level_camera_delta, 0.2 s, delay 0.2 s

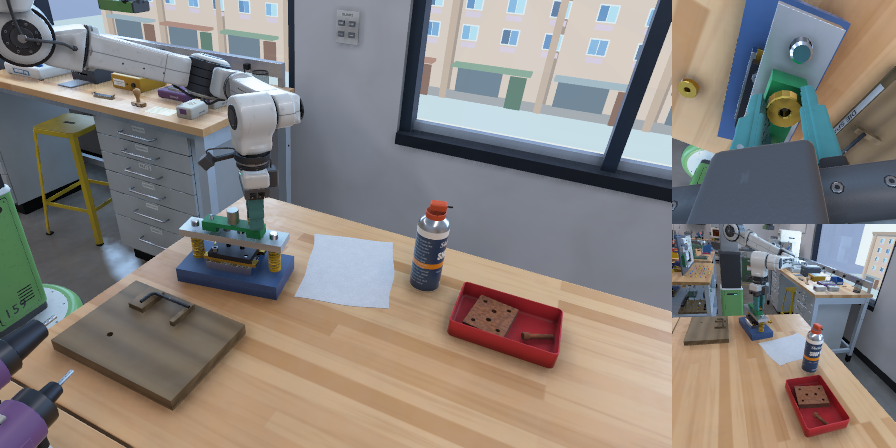R -147 513 861, -1 100 0, 28 0 -96, 28. Base. Camera 667, 2 51 86, 100 -4 0

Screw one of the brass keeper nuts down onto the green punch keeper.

R500499500499614500494 B500500500
